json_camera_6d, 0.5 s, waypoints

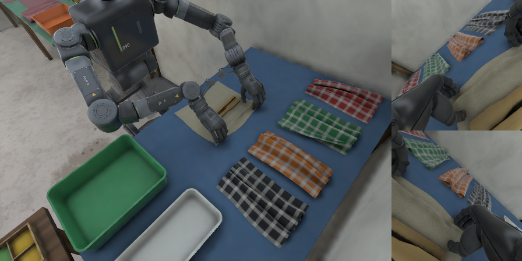R 88 12 900, 13 62 78, 74 46 -49, 42, tips 15 18 124, 21 75 126, 4 75 125, -12 76 122, -27 78 109. L 245 -121 979, 14 62 77, -64 -54 55, 42, tips 15 -18 125, 21 -75 126, 4 -76 126, -13 -76 122, -28 -78 109. Base. Camera 740, -12 -61 -79
{"right": {"position": [0.088, 0.012, 0.900], "rotation": [0.661, -0.636, 0.397, 0.739, 0.462, -0.491], "gripper": 0.042, "thumb": [0.015, 0.018, 0.124], "index": [0.021, 0.075, 0.126], "middle": [0.004, 0.075, 0.125], "ring": [-0.012, 0.076, 0.122], "little": [-0.027, 0.078, 0.109]}, "left": {"position": [0.245, -0.121, 0.979], "rotation": [-0.758, 0.565, -0.325, -0.638, -0.539, 0.550], "gripper": 0.042, "thumb": [0.015, -0.018, 0.125], "index": [0.021, -0.075, 0.126], "middle": [0.004, -0.076, 0.126], "ring": [-0.013, -0.076, 0.122], "little": [-0.028, -0.078, 0.109]}, "base": [0.000, 0.000, 0.000]}

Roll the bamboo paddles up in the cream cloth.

{"right": {"position": [0.087, 0.012, 0.902], "rotation": [0.661, -0.636, 0.398, 0.739, 0.461, -0.491], "gripper": 0.031, "thumb": [0.015, 0.022, 0.125], "index": [0.021, 0.068, 0.126], "middle": [0.004, 0.070, 0.125], "ring": [-0.012, 0.071, 0.122], "little": [-0.027, 0.072, 0.109]}, "left": {"position": [0.245, -0.120, 0.981], "rotation": [-0.758, 0.565, -0.326, -0.638, -0.540, 0.549], "gripper": 0.029, "thumb": [0.015, -0.024, 0.125], "index": [0.021, -0.068, 0.126], "middle": [0.004, -0.070, 0.126], "ring": [-0.013, -0.070, 0.122], "little": [-0.028, -0.072, 0.109]}, "base": [0.000, 0.000, 0.000]}
